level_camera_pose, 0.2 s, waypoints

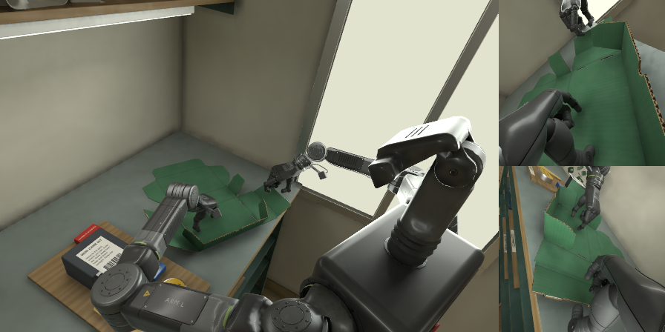R 204 738 871, -17 99 0, -94 -16 -30, 28, tips 16 17 106, 16 77 107, 6 44 74, -10 40 66, -22 39 60. L -40 757 702, 0 100 2, -47 2 -88, 40, tips 13 -11 120, 15 -88 123, 6 -44 75, -10 -40 66, -21 -39 60. Base. Camera 1621, 8 58 81, 99 -14 0
R551684468483599500406484470028t500500500i500500500m500500500r500500500l500500500 L490689426500600502453502412040t500500500i500500500m500500500r500500500l500500500 B500500500

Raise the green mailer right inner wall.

R550689468483599499406484470028m501500500r499500500l500499499 L490693425500600500452500412045t500503501i501495500r500499500 B500500499
